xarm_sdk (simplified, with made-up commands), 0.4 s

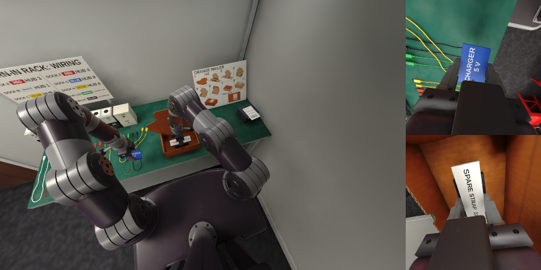R 462 -13 842, 0 0 -100, 100 -2 0, 42. L 411 269 925, 1 0 -100, -100 1 -1, 54. Base. Camera 7 -20 1653, 48 -16 -86, -32 -95 0
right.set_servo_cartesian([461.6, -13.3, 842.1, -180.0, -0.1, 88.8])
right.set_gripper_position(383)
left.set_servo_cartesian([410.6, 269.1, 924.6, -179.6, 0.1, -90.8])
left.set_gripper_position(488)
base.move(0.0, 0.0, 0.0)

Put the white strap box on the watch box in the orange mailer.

right.set_servo_cartesian([461.5, -13.3, 839.6, -179.9, -0.1, 88.8])
right.set_gripper_position(624)
left.set_servo_cartesian([411.0, 269.0, 924.5, -179.6, 0.2, -90.8])
left.set_gripper_position(399)
